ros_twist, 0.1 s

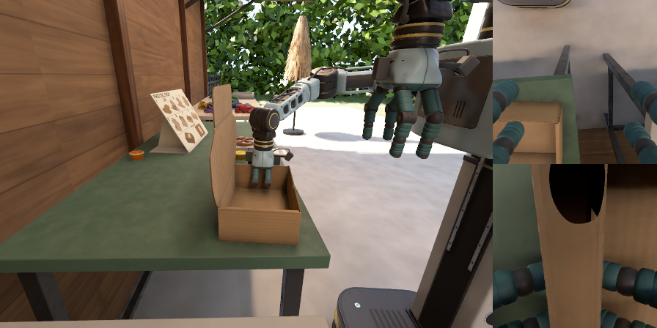R 548 -79 784, 0 0 -100, 4 100 0, 8, tips 19 -12 108, 19 12 107, -19 13 107, -19 -11 107. L 344 218 1027, 0 0 -100, 0 100 0, 83, tips 19 50 131, 19 -50 131, -19 -50 131, -19 49 131. Base. Camera 562 607 1122, 5 -94 -35, -100 -6 1

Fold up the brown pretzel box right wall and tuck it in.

right_twist: {linear: {x: 0.000, y: 0.000, z: 0.000}, angular: {x: 0.00, y: 0.00, z: 0.00}}
right_gripper: {position: 0.040}
right_thumb: {thumb_x: 0.000, thumb_y: -0.117, thumb_z: 0.074}
right_index: {index_x: 0.000, index_y: 0.136, index_z: 0.091}
right_middle: {middle_x: 0.000, middle_y: 0.136, middle_z: 0.100}
right_ring: {ring_x: 0.000, ring_y: -0.131, ring_z: 0.090}
left_twist: {linear: {x: -0.001, y: -0.004, z: -0.001}, angular: {x: 0.00, y: 0.00, z: 0.00}}
left_gripper: {position: 0.083}
left_thumb: {thumb_x: 0.000, thumb_y: 0.000, thumb_z: 0.000}
left_index: {index_x: 0.000, index_y: 0.000, index_z: 0.000}
left_middle: {middle_x: 0.000, middle_y: 0.000, middle_z: 0.000}
left_ring: {ring_x: 0.000, ring_y: 0.000, ring_z: 0.000}
cmd_vel: {linear: {x: 0.000, y: 0.000}, angular: {z: 0.00}}
